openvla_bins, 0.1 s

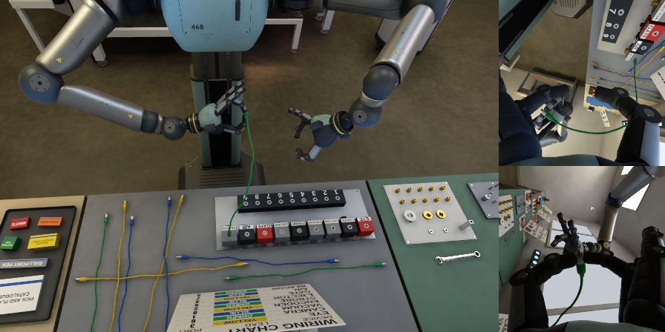R -5 -162 917, 98 -20 -6, -20 -78 -60, 6, tips 0 -15 128, 23 85 142, 0 9 130, -23 85 142. L 141 -66 916, -61 28 74, 2 94 -34, 32, tips 0 25 129, 23 -102 129, 0 -24 131, -23 -102 129. Base. Camera 1049, 5 -56 -83

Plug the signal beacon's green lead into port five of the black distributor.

132 131 137 114 132 124 0 128 128 128 128 128 128 128 128 128 128 128 128 129 119 141 132 132 130 64 128 128 128 128 128 128 128 128 128 128 128 128 128 128 128
